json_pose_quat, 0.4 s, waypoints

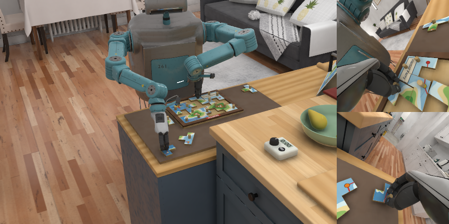R 766 -154 37, 0 0 -100, 99 -17 0, 10, tips 15 34 125, 24 59 125, 6 59 126. L 376 89 44, 0 -1 -100, 96 -27 1, 6, tips 16 -35 125, 24 -56 126, 7 -55 126. Base. Camera 2191 -370 968, -87 15 -48, 20 98 -6
{"right": {"position": [0.766, -0.154, 0.037], "rotation": [0.001, 0.763, 0.646, 0.001], "gripper": 0.010, "thumb": [0.015, 0.034, 0.125], "index": [0.024, 0.059, 0.125], "middle": [0.006, 0.059, 0.126]}, "left": {"position": [0.376, 0.089, 0.044], "rotation": [0.005, 0.796, 0.605, -0.002], "gripper": 0.006, "thumb": [0.016, -0.035, 0.125], "index": [0.024, -0.056, 0.126], "middle": [0.007, -0.055, 0.126]}, "base": [0.000, 0.000, 0.000]}

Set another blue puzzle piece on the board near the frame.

{"right": {"gripper": 0.000, "thumb": [0.016, 0.036, 0.124], "index": [0.024, 0.052, 0.125], "middle": [0.006, 0.057, 0.125]}, "left": {"position": [0.376, 0.090, 0.043], "gripper": 0.017, "thumb": [0.016, -0.028, 0.125], "index": [0.024, -0.063, 0.126], "middle": [0.007, -0.064, 0.126]}}
